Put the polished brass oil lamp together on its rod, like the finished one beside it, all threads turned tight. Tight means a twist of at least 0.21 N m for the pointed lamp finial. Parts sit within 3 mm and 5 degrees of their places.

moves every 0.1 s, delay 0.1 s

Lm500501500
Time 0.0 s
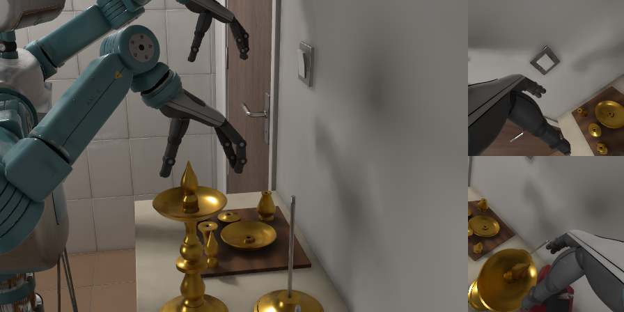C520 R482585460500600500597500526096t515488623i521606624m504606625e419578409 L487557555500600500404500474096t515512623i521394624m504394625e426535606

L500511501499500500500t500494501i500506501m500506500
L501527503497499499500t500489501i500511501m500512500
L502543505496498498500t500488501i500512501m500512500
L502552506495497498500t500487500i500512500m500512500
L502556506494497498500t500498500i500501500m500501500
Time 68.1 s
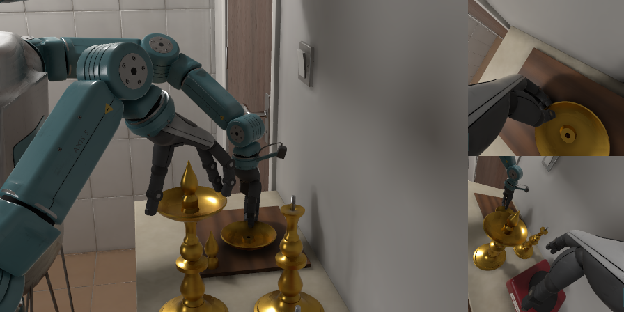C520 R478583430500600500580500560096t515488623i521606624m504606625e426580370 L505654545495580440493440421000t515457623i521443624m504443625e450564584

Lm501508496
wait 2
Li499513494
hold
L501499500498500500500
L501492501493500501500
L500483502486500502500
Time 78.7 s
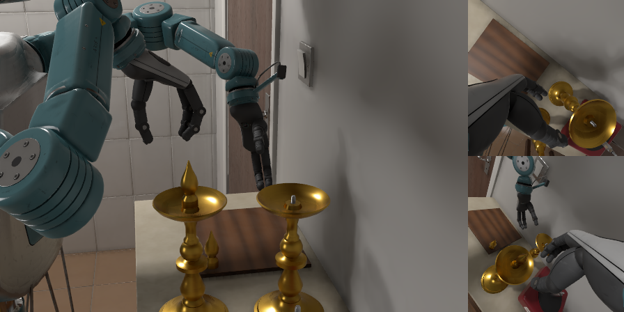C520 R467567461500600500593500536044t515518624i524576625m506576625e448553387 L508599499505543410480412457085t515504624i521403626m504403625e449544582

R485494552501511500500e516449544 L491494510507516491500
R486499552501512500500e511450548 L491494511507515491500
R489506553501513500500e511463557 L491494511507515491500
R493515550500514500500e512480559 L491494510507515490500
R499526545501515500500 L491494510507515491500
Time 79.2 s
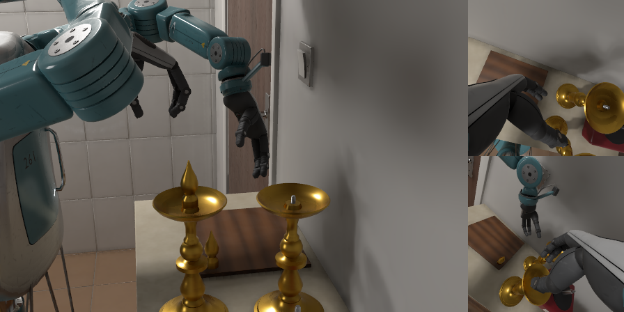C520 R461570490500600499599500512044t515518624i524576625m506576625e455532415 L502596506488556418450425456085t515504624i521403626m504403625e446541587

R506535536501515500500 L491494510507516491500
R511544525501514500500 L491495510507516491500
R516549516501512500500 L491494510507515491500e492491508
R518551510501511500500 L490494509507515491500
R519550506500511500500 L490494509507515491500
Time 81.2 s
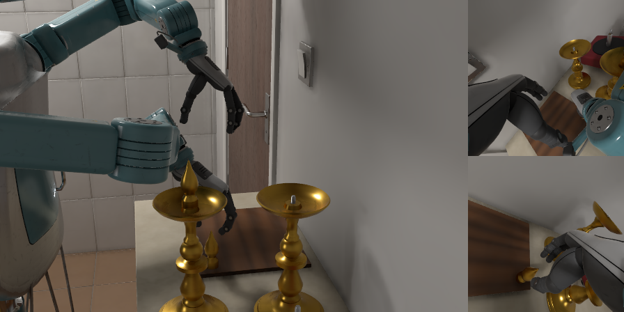C520 R483634506500600500591499459044t515518624i524576625m506576625e460572445 L480586528483597483404488526085t515504624i521403626m504403625e427533606

L488495510507515491500
L488495510507515491500
L489496510507515491500e485499510
R500500500500501500500 L490496509506514492500e486500509
L492497506505511494500
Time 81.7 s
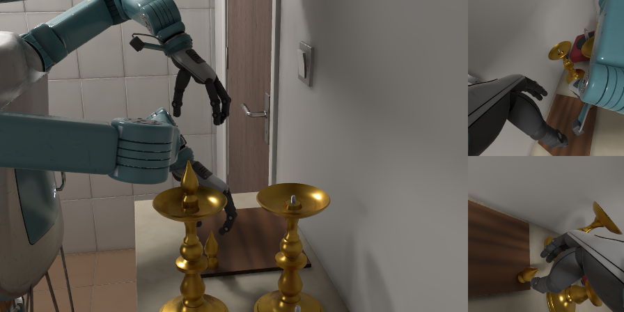C520 R483634506500600500591499458044t515518624i524576625m506576625e460572445 L475584534498600498414499550085t515504624i521403626m504403625e420534612

L496498503
hold
hold
hold
hold
Re501491501
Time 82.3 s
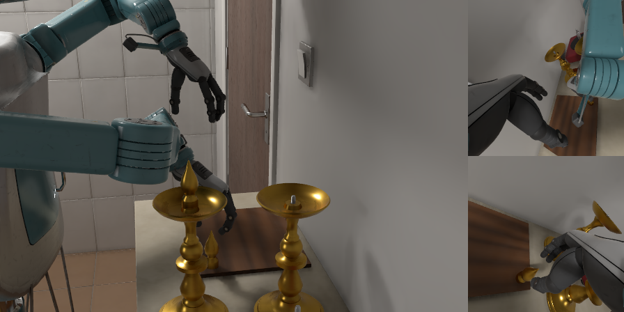C520 R483634506500600500591499458044t515518624i524576625m506576625e460572445 L474583535500600500416500554085t515504624i521403626m504403625e419534613

Re502477505
Re501467510
Re499463512
Re497464513
Re494464517
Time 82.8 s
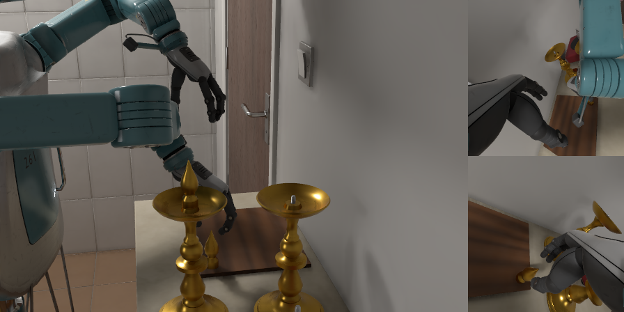C520 R483634506501600500591499458044t515518624i524576625m506576625e460556450 L474583535500600500416500554085t515504624i521403626m504403625e419534613

Re492467517
Re493477513
hold
hold
R500502500
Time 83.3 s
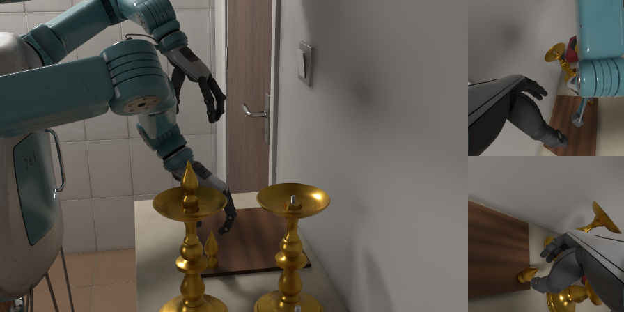C520 R483634506501600500591499458044t515518624i524576625m506576625e457547455 L474583535500600500416500554085t515504624i521403626m504403625e419535613

R500512501e504518495
R500523501501499501500e506532493
R500526500e504532495
R500522500500500500500e502529495
R499518500e501524497
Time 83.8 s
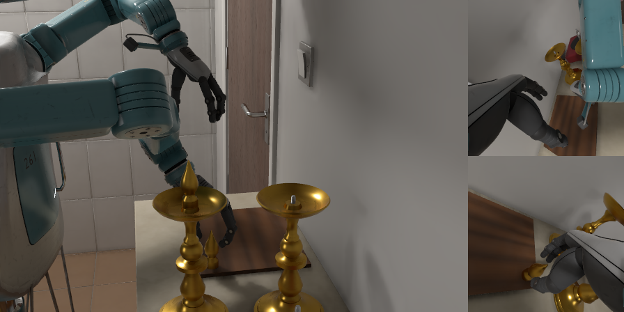C520 R483645506499600500591500458044t515518624i524576625m506576625e459559453 L474583535500600500416500554085t515504624i521403626m504403625e419534613

R500515500e500518498
R500508500
hold
hold
hold
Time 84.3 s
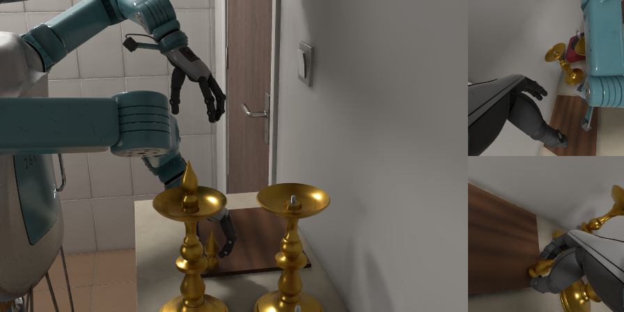C520 R483648506500600500591500458044t515518624i524576625m506576625e459564453 L474583535500600500416500554085t515504624i521403626m504403625e419534613

hold
Rt500506500i500494500m500494500
Rt500511500i500489500m500489500
Rt500512500i500488500m500488500
Rt500511500i500489500m500489500
Rt500502499i499499499m500500499
Rt501508497i499498498m500498497
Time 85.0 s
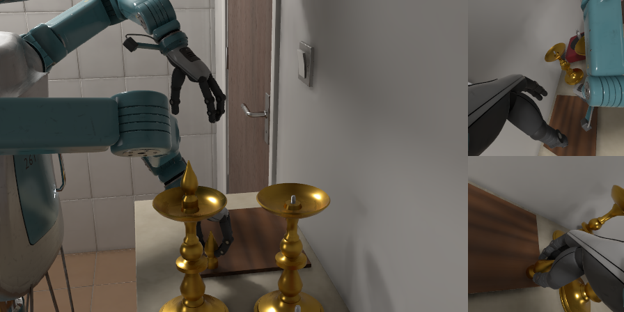C520 R483647506500600500591500458024t515527625i524566626m506565626e459564453 L474583535500600500416500554085t515504624i521403626m504403625e419534613

Rt501515495i499495498m500496497
Ri499493498m500494497
R501492500t501514496i499491498m500492498e501500495
R501480500500499500500t501514496e503500488
R503470498500496500500e505499481
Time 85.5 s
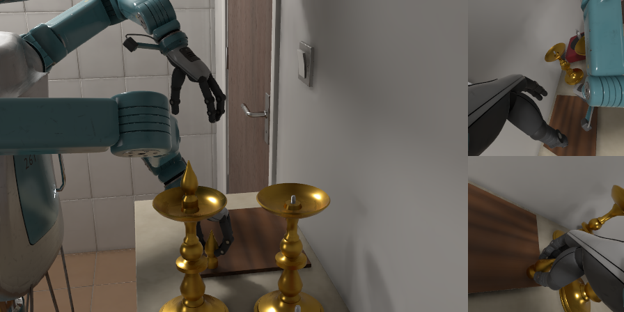C520 R483646506500600500591500458022t515529624i524566625m506566625e459564451 L474583535500600500416500554085t515504624i521403626m504403625e419534613

R505466494500493500500m500492497e506498475
R509463491500489500500e506491471
R511460489500485500500
R512459488500482500500
R513459487500482500500
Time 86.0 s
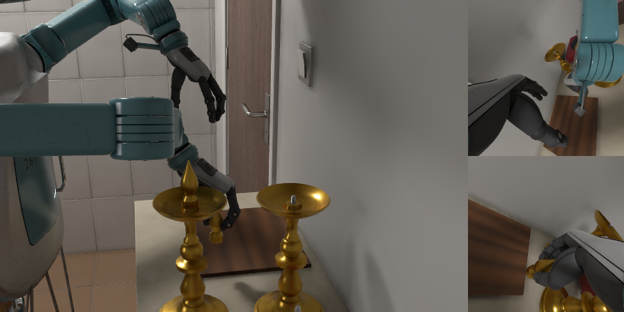C520 R487627502500600500597500477022t515529624i524566625m506566625e462558435 L474583535500600500416500554085t515504624i521403626m504403625e419534613

R513459487500482500500
R513459487500482500500e496474469
R513459487500482500500e494475470
R514460487500482500500e492478468
R515463485500482500500e492484470
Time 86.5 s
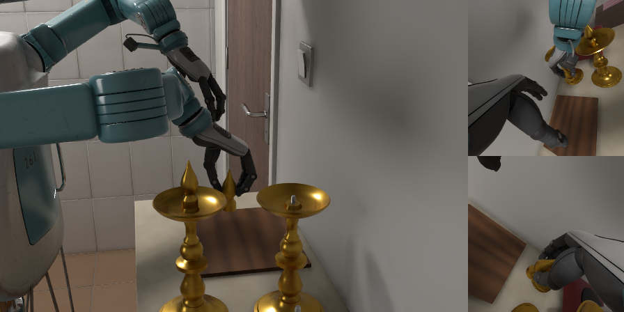C520 R494606495500600500600500509022t515529624i524566625m506566625e460545419 L474583535500600500416500554085t515504624i521403626m504403625e419534613

R517465483501482500500e490487471
R520469481500482500500
R523470479500481500500
R524477475500481500500
R527482472500482499500
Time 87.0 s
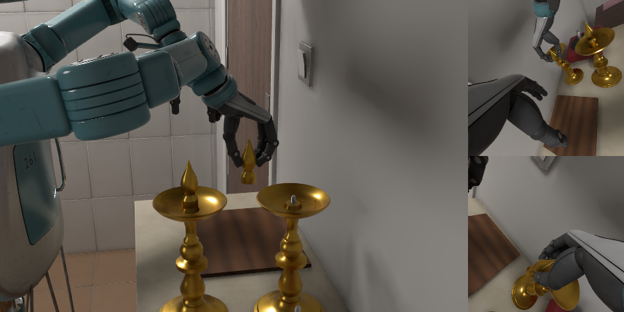C520 R504589486499600500591500542022t515529624i524566625m506566625e455541405 L474583535500600500416500554085t515504624i521403626m504403625e419534613

R530489470500482500500
R530494470500481500500
R527500474500483499500
R521508479500487499500
R513510487499492500500
